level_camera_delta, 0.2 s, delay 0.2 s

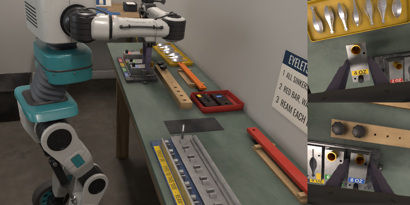R -6 511 1416, -1 100 0, 23 0 -97, 57. L -17 455 1755, 0 100 0, 23 0 -97, 50. Base. Camera 566, 3 44 90, 100 -6 0

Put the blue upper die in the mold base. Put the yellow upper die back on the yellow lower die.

R507454503499503500500 L500497498500500500490 B500500500
